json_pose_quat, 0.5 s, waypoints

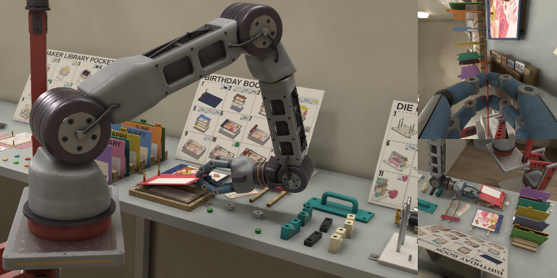R 615 323 64, -77 59 -24, 18 -17 -97, 0, tips 19 -6 146, 18 6 146, -18 6 146, -18 -6 146. Base. Camera 325 -1056 557, 20 94 -27, 98 -19 6
{"arm": {"position": [0.615, 0.323, 0.064], "rotation": [0.549, -0.711, -0.338, 0.279], "gripper": 0.000, "thumb": [0.019, -0.006, 0.146], "index": [0.018, 0.006, 0.146], "middle": [-0.018, 0.006, 0.146], "ring": [-0.018, -0.006, 0.146]}, "base": [0.000, 0.000, 0.000]}

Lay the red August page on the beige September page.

{"arm": {"position": [0.615, 0.323, 0.061], "rotation": [0.546, -0.714, -0.342, 0.274], "thumb": [0.019, 0.004, 0.140], "index": [0.018, -0.010, 0.138], "middle": [-0.018, -0.009, 0.138], "ring": [-0.018, 0.008, 0.139]}}
